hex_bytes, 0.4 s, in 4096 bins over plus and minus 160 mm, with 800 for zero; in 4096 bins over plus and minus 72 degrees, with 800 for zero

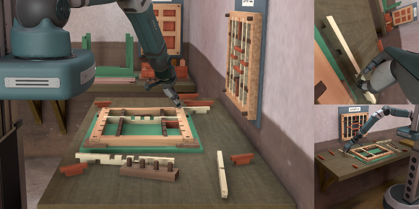R 84 383 1647, 48 88 6, -11 0 99, 10, tips 15 29 124, 15 65 125, 7 43 74. Base. Camera 413, 0 22 97, 100 -1 0

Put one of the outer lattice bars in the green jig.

81D7FE83B800800800FD58018218008027D2801800800800800800800
